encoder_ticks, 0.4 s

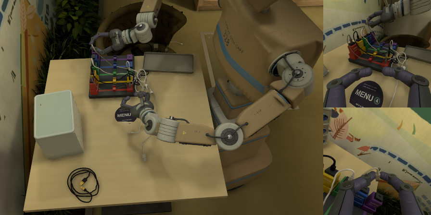R joints 78 44 -96 103 7 -75 150, 624 -308 170, 92 -26 -27, -9 -85 51, 4, tips 0 -9 145, 0 11 145. L joints 66 16 -62 58 -45 24 131, 534 -29 114, 15 -94 -31, -99 -15 1, 18, tips 0 18 130, 0 -17 130. Torso joints 398. Base. Camera 685 729 1124, -20 -53 -82, -94 34 1
2934,2546,957,3223,2128,1198,3758,4,0,-9,145,0,11,145,2796,2231,1343,2707,1540,2321,3533,18,0,18,130,0,-17,130,398,0,0,2048

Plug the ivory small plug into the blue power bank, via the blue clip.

2794,2515,1034,3179,2474,1257,3745,0,0,27,119,0,-38,103,2796,2231,1343,2707,1540,2321,3533,18,0,18,130,0,-18,130,398,0,0,2048
